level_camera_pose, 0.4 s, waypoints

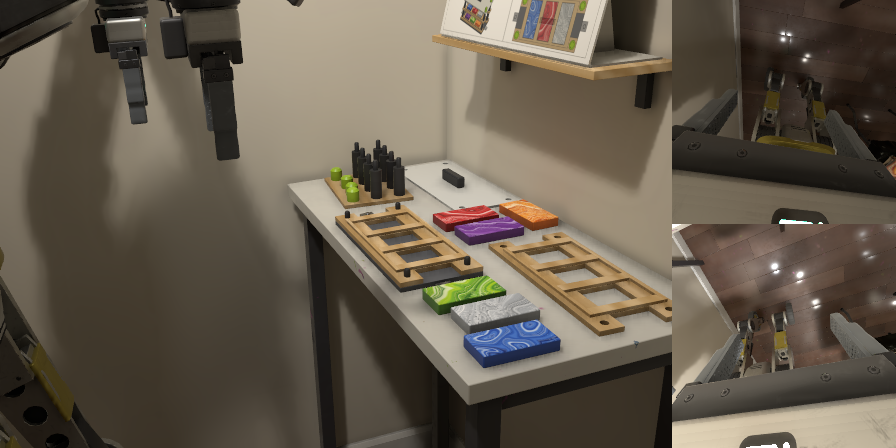R -124 170 695, 0 100 0, 24 0 -97, 110. L -285 196 979, 0 100 0, 24 0 -97, 110. Base. Camera 465, -2 37 93, 100 5 0
R469542424500600500524500403110 L429549495500600500524500403110 B500500500

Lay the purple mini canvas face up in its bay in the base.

L428549495500600500524500403110 B530497361
